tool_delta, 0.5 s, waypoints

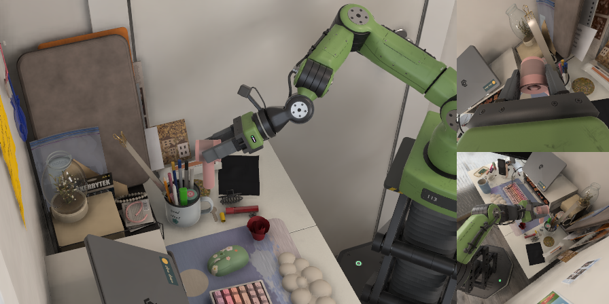R -42 1215 1207, -89 41 -18, -3 34 94, 50. Camera 1467, 0 71 70, 100 0 0

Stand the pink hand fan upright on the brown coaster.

R475602516476509513497
